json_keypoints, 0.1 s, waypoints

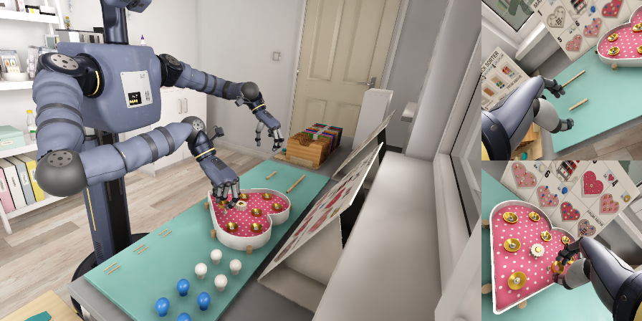R 521 -123 84, -1 1 -100, 99 -15 -1, 23, tips 15 25 125, 24 64 126, 6 63 126, -10 42 56, -21 41 52. L 521 245 142, 0 0 -100, -99 16 0, 56, tips 15 -11 124, 24 -82 126, 6 -82 125, -10 -40 66, -22 -39 59. Base. Camera 804 -716 489, -35 85 -39, 92 40 6
{"right": {"points": [522.0, -123.6, 203.8, 499.9, -119.7, 83.9, 542.7, -126.3, 83.7], "thumb": [15.1, 24.8, 124.7], "index": [24.2, 63.5, 125.5], "middle": [6.0, 62.6, 125.6], "ring": [-10.0, 41.7, 56.4], "little": [-21.3, 40.9, 51.6]}, "left": {"points": [521.5, 244.8, 262.1, 483.9, 251.4, 142.1, 558.8, 239.1, 142.0], "thumb": [15.4, -11.2, 124.3], "index": [23.6, -81.9, 125.6], "middle": [6.4, -82.4, 125.4], "ring": [-10.2, -40.4, 66.0], "little": [-21.6, -38.6, 59.2]}, "base": [0.0, 0.0, 0.000]}

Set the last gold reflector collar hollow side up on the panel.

{"right": {"points": [521.4, -115.5, 198.7, 507.0, -112.2, 78.7, 535.2, -119.4, 78.6], "thumb": [16.2, 38.3, 121.5], "index": [22.9, 56.9, 123.9], "middle": [6.1, 56.2, 123.6], "ring": [-10.4, 42.0, 55.7], "little": [-20.6, 40.2, 52.2]}, "left": {"points": [521.4, 244.2, 262.3, 483.9, 250.9, 142.4, 558.6, 238.5, 142.3], "thumb": [15.5, -11.3, 124.3], "index": [24.1, -81.9, 125.6], "middle": [6.3, -81.8, 125.3], "ring": [-10.2, -40.6, 65.9], "little": [-21.0, -38.7, 59.4]}, "base": [0.0, 0.0, 0.001]}
